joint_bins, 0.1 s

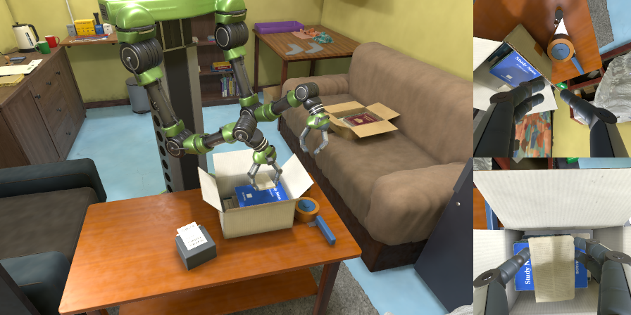R joints -20 14 109 15 -84 133, 581 -47 221, 26 -17 -95, -44 -90 4, 62, tips 0 -40 145, 12 40 146, -12 39 146. L joints 5 16 115 10 -83 -148, 612 180 290, 19 -46 -87, 93 38 0, 24, tips 0 21 145, 12 -20 147, -12 -19 147. Torso joints 460. Base. Camera 1167 -691 956, -62 53 -58, 66 75 -2

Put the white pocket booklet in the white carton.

127 126 123 129 133 129 95 128 128 128 128 128 128 128 128 128 128 128 128 128 128 128 48 128 128 128 128 128 128 128 128 128 128 128 128 128
